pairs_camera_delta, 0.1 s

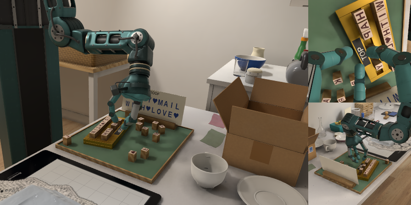R -96 57 787, -36 84 39, -36 -52 77, 27, tips 0 -22 152, 19 11 152, -19 11 152. Base. Camera 399, 8 -94 -35

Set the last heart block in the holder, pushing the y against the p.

position x=+18 y=+18 z=-46 rotation rx=-0.2 ry=-3.4 rz=-9.6 grip=+1 thumb thumb_x=+0 thumb_y=+1 thumb_z=+0 index index_x=+0 index_y=+0 index_z=+0 middle middle_x=+0 middle_y=+0 middle_z=+0 | base forward=+0 left=+0 turn_left=+0.0
